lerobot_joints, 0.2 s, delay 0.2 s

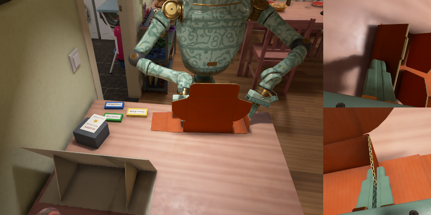R joints 37 45 -69 112 16 -82 105, 505 -220 46, 78 -9 -62, -11 -99 1, 2. L joints 67 37 -84 93 84 -62 68, 519 109 57, 24 -38 -89, -12 -92 36, 0. Torso joints 351. Base. Camera 1371 -394 826, -78 6 -63, 8 100 -1
{"right_j1.pos": 37.0, "right_j2.pos": 44.5, "right_j3.pos": -68.5, "right_j4.pos": 111.7, "right_j5.pos": 16.2, "right_j6.pos": -81.7, "right_j7.pos": 105.0, "right_grip.pos": 2, "left_j1.pos": 67.3, "left_j2.pos": 37.2, "left_j3.pos": -83.8, "left_j4.pos": 92.9, "left_j5.pos": 83.9, "left_j6.pos": -62.2, "left_j7.pos": 68.5, "left_grip.pos": 0, "t1.pos": 351.2, "forward.pos": 0.0, "left.pos": 0.0, "turn_left.pos": 0.0}

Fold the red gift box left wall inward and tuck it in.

{"right_j1.pos": 36.8, "right_j2.pos": 43.9, "right_j3.pos": -69.6, "right_j4.pos": 109.7, "right_j5.pos": 14.9, "right_j6.pos": -79.8, "right_j7.pos": 104.8, "right_grip.pos": 0, "left_j1.pos": 69.2, "left_j2.pos": 36.0, "left_j3.pos": -83.0, "left_j4.pos": 94.8, "left_j5.pos": 82.9, "left_j6.pos": -63.7, "left_j7.pos": 73.2, "left_grip.pos": 42, "t1.pos": 350.5, "forward.pos": 0.0, "left.pos": 0.1, "turn_left.pos": 0.0}
